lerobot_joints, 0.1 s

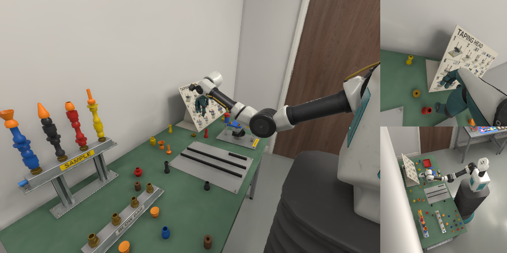R joints 52 -1 64 -18 -83 27, 670 -274 148, -1 1 -100, 87 -50 -1, 45, tips 15 17 124, 24 77 125, 6 76 125, -10 40 66, -22 39 59. Torso joints 378. Base. Camera 132 457 510, 58 -68 -44, -77 -64 -1
{"j1.pos": 52.1, "j2.pos": -0.8, "j3.pos": 63.9, "j4.pos": -18.2, "j5.pos": -82.5, "j6.pos": 27.5, "grip.pos": 46, "thumb_x.pos": 14.9, "thumb_y.pos": 16.8, "thumb_z.pos": 124.0, "index_x.pos": 23.8, "index_y.pos": 76.7, "index_z.pos": 125.2, "middle_x.pos": 6.3, "middle_y.pos": 76.2, "middle_z.pos": 125.0, "ring_x.pos": -9.9, "ring_y.pos": 40.1, "ring_z.pos": 65.7, "little_x.pos": -21.6, "little_y.pos": 39.3, "little_z.pos": 59.1, "t1.pos": 377.7, "forward.pos": 0.0, "left.pos": 0.0, "turn_left.pos": 0.0}

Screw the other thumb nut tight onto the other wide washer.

{"j1.pos": 51.0, "j2.pos": -2.1, "j3.pos": 58.9, "j4.pos": -14.3, "j5.pos": -74.0, "j6.pos": 21.2, "grip.pos": 47, "thumb_x.pos": 15.1, "thumb_y.pos": 16.5, "thumb_z.pos": 123.9, "index_x.pos": 23.8, "index_y.pos": 76.6, "index_z.pos": 125.2, "middle_x.pos": 6.3, "middle_y.pos": 76.1, "middle_z.pos": 125.1, "ring_x.pos": -9.9, "ring_y.pos": 40.1, "ring_z.pos": 65.8, "little_x.pos": -21.7, "little_y.pos": 39.4, "little_z.pos": 58.6, "t1.pos": 377.7, "forward.pos": 0.0, "left.pos": 0.1, "turn_left.pos": 0.0}
